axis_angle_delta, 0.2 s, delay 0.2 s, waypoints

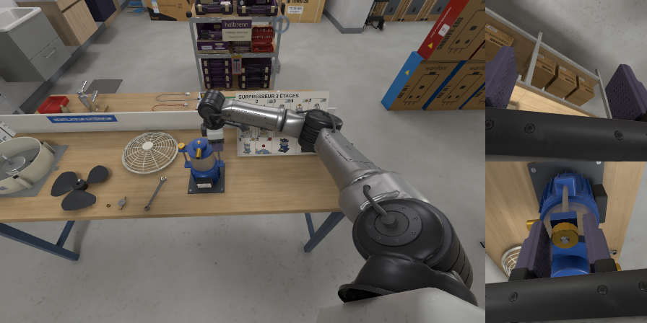R 522 -488 232, 0 0 -100, -55 83 0, 34. L 580 193 589, 1 -2 -100, -56 -83 1, 94. Base. Head -62 52. Camera 195 -66 803, 29 -54 -79, -88 -47 0

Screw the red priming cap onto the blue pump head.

right position: -0.9 -0.4 1.8; rotation: 0.50 0.79 0.34 0.2
left position: 0.0 0.0 0.0
base: 0.0 0.0 0.0
head: 0.2 0.0
